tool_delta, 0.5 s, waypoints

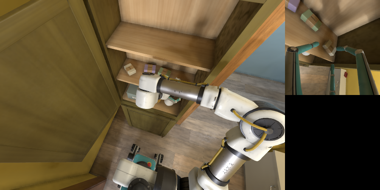R 197 609 388, 64 55 54, 77 -43 -47, 83, tips 0 -61 200, 19 11 200, -53 30 199. Base. Camera 1817, 0 88 48, 100 0 0

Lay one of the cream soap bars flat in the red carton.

R497512560500501501499t500500500i500500500m499500501 B500500500
